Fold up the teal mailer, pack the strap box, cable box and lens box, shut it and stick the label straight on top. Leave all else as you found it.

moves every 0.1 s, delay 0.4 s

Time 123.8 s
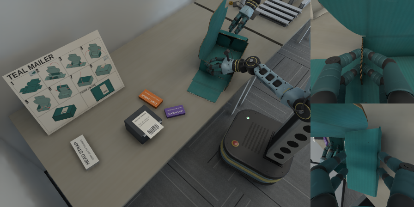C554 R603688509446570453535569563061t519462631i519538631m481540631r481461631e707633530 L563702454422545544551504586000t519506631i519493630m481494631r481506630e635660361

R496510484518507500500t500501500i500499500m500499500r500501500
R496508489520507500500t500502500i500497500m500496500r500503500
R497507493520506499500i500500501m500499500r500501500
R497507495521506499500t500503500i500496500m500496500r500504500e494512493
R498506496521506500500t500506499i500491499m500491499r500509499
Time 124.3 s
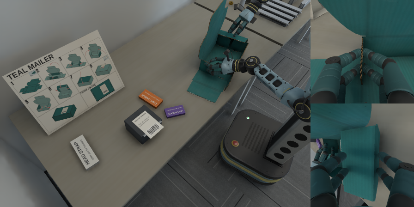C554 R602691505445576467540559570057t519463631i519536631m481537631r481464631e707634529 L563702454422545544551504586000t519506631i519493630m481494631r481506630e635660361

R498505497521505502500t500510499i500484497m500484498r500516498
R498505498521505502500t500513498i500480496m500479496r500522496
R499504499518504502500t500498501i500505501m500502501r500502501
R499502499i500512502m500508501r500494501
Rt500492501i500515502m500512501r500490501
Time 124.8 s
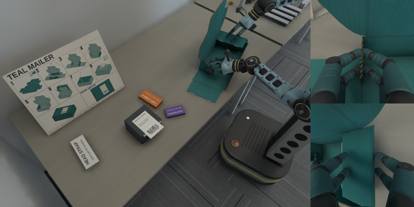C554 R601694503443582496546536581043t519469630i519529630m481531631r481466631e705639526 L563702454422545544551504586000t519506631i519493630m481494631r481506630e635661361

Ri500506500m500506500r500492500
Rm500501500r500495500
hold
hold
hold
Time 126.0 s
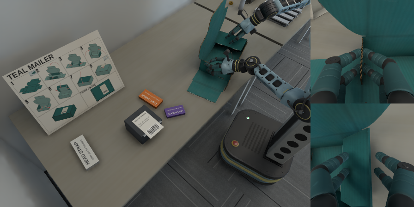C554 R601695504442580511549524584050t519467631i519533631m481533631r481464632e704643523 L563702454422545544551504586000t519506631i519493630m481494631r481506630e635661361

R499501500502500500500t500501500i500499500m500499500r500503499
R500504501508501499500t500504500i500493500m500493500r500507499
R500507503515501498500t500506499i500491499m500491499r500510498
R500508504518501499500r500510499
R499508504519501500500
R498510505517502501500
R497512506514502501500
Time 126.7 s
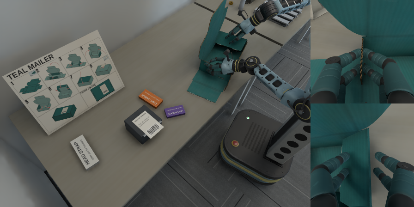C554 R601695504442580516549519585042t519470631i519529631m481528631r481463631e704644521 L563702454422545544551504586000t519506631i519493630m481494631r481506630e635661361

R497514507511501501500e500511486
R496516507509501502500e502511485
R495517505508501501500e500513483
R493519503507501500500e497514481
R492520502507501499500e495514481
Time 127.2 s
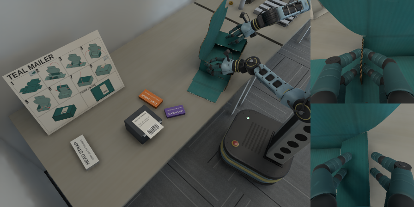C554 R600695504439573531550505587036t519473630i519525630m481524630r481458629e703647518 L563702454422544544551504586000t519506631i519494630m481494631r481506630e635661361

R494518501506501499500e496512482
R496520503e497511483
R498522505e499510484
R500521507
R498502502500500500500e500500500 L498502502500500500500
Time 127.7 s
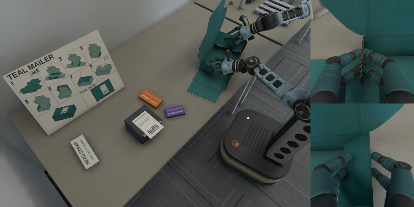C554 R598698503436569533549504587036t519473630i519525630m481524630r481458629e704651512 L563702454422544544551504586000t519506631i519494630m481494631r481506630e635661361

Ri500499500m500499500
Rt500498501i500501501m500502501r500513502
Rt500497501i500503500m500503500r500511501
R499502501i500502500r500510501
Ri500502500m500502500r500512500
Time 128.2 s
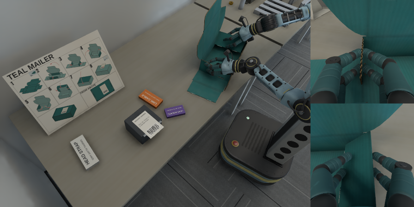C554 R597698503434569531549508587038t519473630i519527630m481527630r481459630e705652510 L563702454422544545551504586000t519506631i519494630m481494631r481506630e635661361

Rt500511500m500500501r500501500
Rt500512500m500500501
Rt500508500i500499500m500499500r500501500
Rt500500499i500491499m500491498r500512500
Rt500497499r500512500
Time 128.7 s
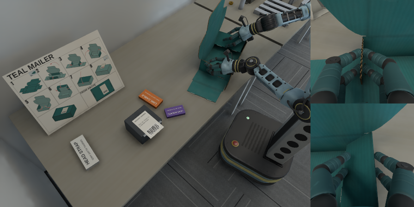C554 R597698503434569532549507587042t519472631i519531631m481530631r481461631e705652510 L563702454422544545551503586000t519506631i519494630m481494631r481506630e635661361

hold
R499503501501500499500t500499500i500493499m500493499r500512500
Rt500501499i500492498m500492498r500514499
R499503501t500502500i500490498m500490498r500515500
Rt500503499i500489497m500489497r500517499
Rt500503499i500488497m500488497r500518499
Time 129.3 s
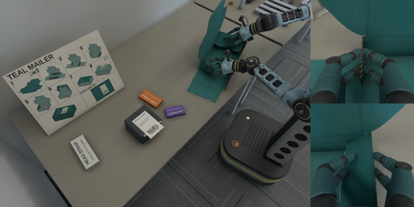C554 R597698503435569532549507587034t519478630i519528631m481527631r481459630e705652510 L563702454422544545551503586000t519506631i519494630m481494631r481506630e635661361

Rt500503499i500487497m500487497r500520499
Rt500503499i500486496m500486496r500522498
Rt500503499i500485495m500485495r500523497
Rt500503499i500484495m500484495r500525497
Rt500503499i500483495m500483495r500526497
Ri500482494m500482494r500528496
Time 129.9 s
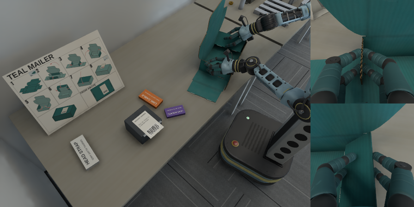C554 R597698503435569531549507587028t519482629i519526631m481526631r481459630e705652510 L563702454422544545551503586000t519506631i519494630m481494631r481506630e635661361

Rt500502499i500480494m500480494r500529496
Rt500502499i500479493m500479493r500530495
Rt500503499i500479492m500478492r500532494
Rt500503499i500478492m500478492r500533494
Rt500503499i500477491m500477491r500534493
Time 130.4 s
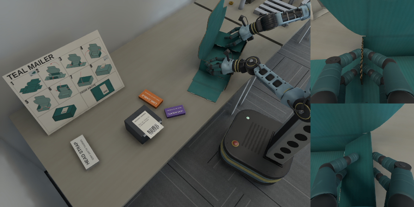C554 R597698503435569531549507587023t519486627i519525630m481525630r481459630e705652510 L563702454422544545551503586000t519506631i519494630m481494631r481506630e635661361

Ri500476490m500476490r500536492
Rt500502499i500475490m500475490r500537492
Rt500502499i500474489m500474489r500538491
Rt500503499i500473489m500473488r500539490
Ri500473488m500472487r500541489
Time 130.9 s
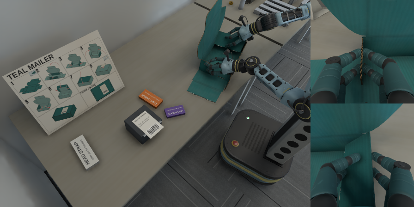C554 R597698504435569531549507587017t519490626i519523630m481523630r481459630e705652510 L563702454422544545551503586000t519506631i519493630m481494631r481506630e635661361

Rt500503499i500472487m500471487r500542489 Lt500481489i500533476r500466472
Ri500471486m500471486r500543488
Rt500504498i500470486m500470485r500544487
Rt500503498i500472487m500472486r500542488
Rt500502499i500474488m500473488r500541489
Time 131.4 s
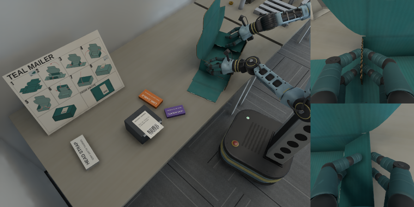C554 R597698504435569531549508587014t519492625i519522630m481522630r481459630e705652510 L563702454422544544551503586000t519506631i519493630m481494631r481506630e635661361

Rt500498501i500480492m500479492r500535493
Rt500496502i500484494m500483494r500530495
Rt500498501i500491497m500490497r500517499
Rt500501499i500499500m500499500r500502500
Rt500501499i500501500m500501500r500498500
Rt500500499
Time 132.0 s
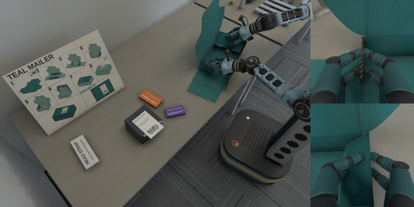C554 R597698504435569531549508587013t519492625i519521630m481521630r481459630e705652510 L563702454422544544551504586000t519506631i519493630m481494631r481506630e635661361

Rt500499500i500499499m500499499
Rt500497500i500500499m500500499r500498500 Li500534475
Ri500499499m500500499
hold
R501500500499500497500r500500501
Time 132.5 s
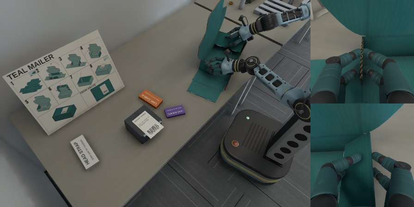C554 R597698503435569532549507587019t519491625i519526630m481525631r481457630e705652510 L563702454422544544551504586000t519506631i519493630m481494631r481506630e635661361

R505497500494500492500i500498500r500500501
R508495499488499490500t500489503i500502500m500503500r500498501
R508493499484498491500t500486505i500504501m500504501r500499501
R506494499481498495500t500483505i500507501m500507501r500497501
R503495499480497497500t500488503i500506501m500506501r500498501
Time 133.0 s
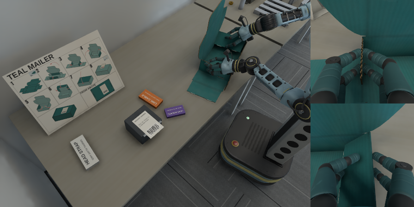C554 R597698503436570531550507587022t519488625i519526630m481526630r481454630e704652511 L563702454422544545551504586000t519506631i519493630m481494631r481506630e635661361

R502495500479497499500t500490501i500506501m500506501r500496501
R502494502479496499500
R502493504479495499500t500495500i500505500m500504500r500496500
R501492505479494499500m500503500r500498500e502480520
R502491507478494499500t500497501i500503500m500503500
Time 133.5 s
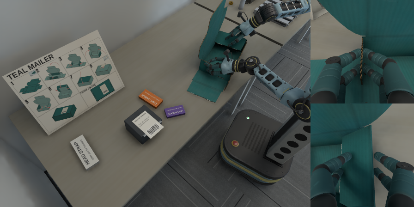C554 R600696503443581510548523584047t519469631i519532631m481532631r481450631e706647517 L563702454422544545551504586000t519506631i519493630m481494631r481506630e635661361

R503490510478494500500m500502500
R505489513478494500500t500499500r500501500
R506488516479493501500
R506489515482494502500m500499500r500502500
R503492509488496502500m500498500r500505500
